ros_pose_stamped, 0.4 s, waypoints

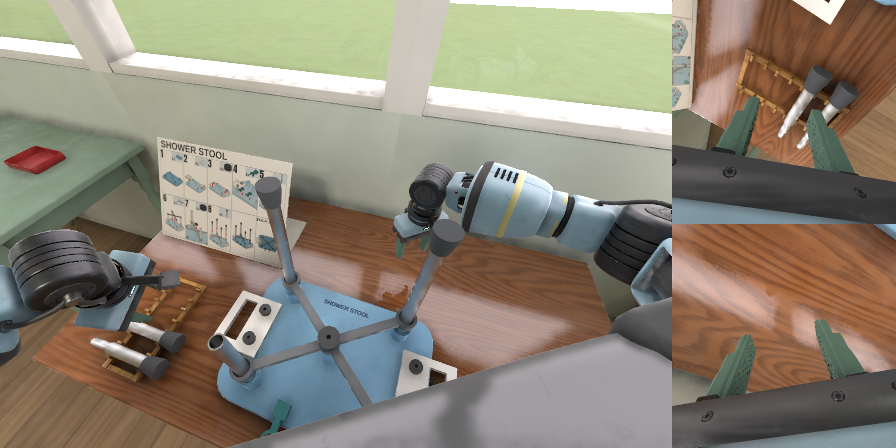R 520 -304 110, 0 -2 -100, -10 99 -2, 60. L 471 264 193, 30 6 -95, -90 34 -26, 48. Base. Camera 172 -19 651, 65 -16 -74, -24 -97 0
right_pose: {position: {x: 0.5201, y: -0.3037, z: 0.1102}, orientation: {x: 0.052, y: -0.999, z: 0.009, w: 0.003}}
right_gripper: {position: 0.0596}
left_pose: {position: {x: 0.4711, y: 0.2639, z: 0.1926}, orientation: {x: -0.573, y: 0.805, z: -0.061, w: 0.143}}
left_gripper: {position: 0.0481}
base: {forward: 0.0000, left: 0.0000, turn_left: 0.000}

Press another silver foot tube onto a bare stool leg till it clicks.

right_pose: {position: {x: 0.5201, y: -0.3037, z: 0.1099}, orientation: {x: 0.052, y: -0.999, z: 0.009, w: 0.003}}
left_pose: {position: {x: 0.4555, y: 0.3564, z: 0.1233}, orientation: {x: -0.485, y: 0.824, z: 0.117, w: 0.269}}
left_gripper: {position: 0.0456}
base: {forward: -0.0001, left: 0.0001, turn_left: 0.000}
